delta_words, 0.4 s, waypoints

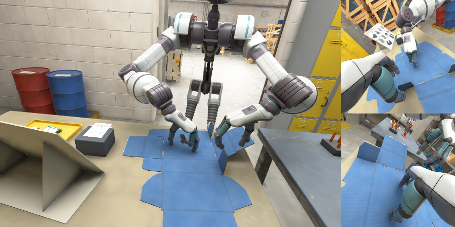R 85 477 657, 1 100 -2, 91 -1 -42, 61, tips 19 -1 152, 21 107 154, 8 54 91. L 245 372 549, -5 99 9, 99 4 10, 62, tips 22 -16 153, 29 -99 155, 6 -98 154. Base. Camera 498, 3 44 90, 100 -6 0

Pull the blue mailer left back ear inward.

R down 19 away 1 tipaway 1 close 15t502507501i500502500m500500500 L left 10 down 9 near 10 tipaway 1 cw 3 tipright 1 close 13t500494500i500507500m500507500 B500500500
